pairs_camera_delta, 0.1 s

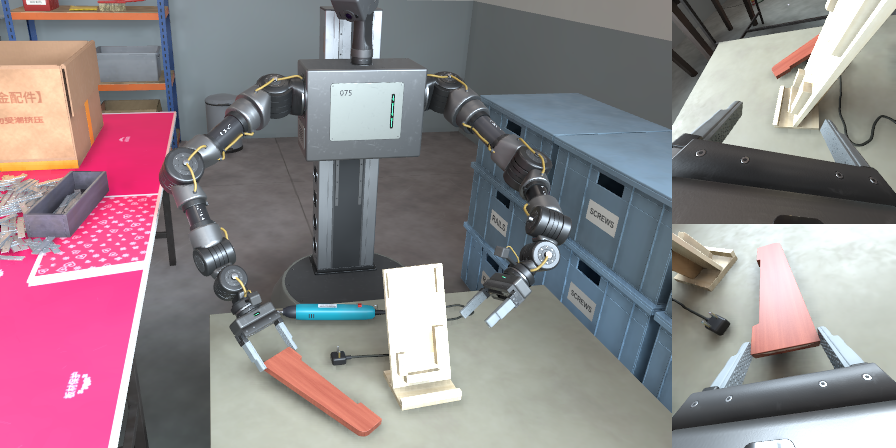R -140 311 1378, 56 81 -18, -66 30 -69, 90. L 324 210 1332, -74 64 -19, -25 -1 97, 110. Camera 918, 2 -90 -43

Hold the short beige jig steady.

R: position x=+7 y=-50 z=-29 rotation rx=-1.0 ry=+0.7 rz=-1.5 grip=-10 | L: position x=+0 y=+0 z=+0
